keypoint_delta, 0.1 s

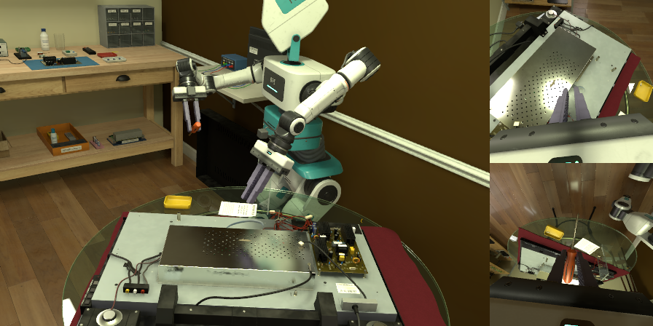R -160 640 1693, 20 82 -54, 93 0 36, 26. L 54 668 1206, -44 87 -21, -65 -14 75, 14. Base. Camera 888, 3 42 91, 100 -6 0

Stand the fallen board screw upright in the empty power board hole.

R500500500524499509476499491 L533507480510501473517499480 B500500500
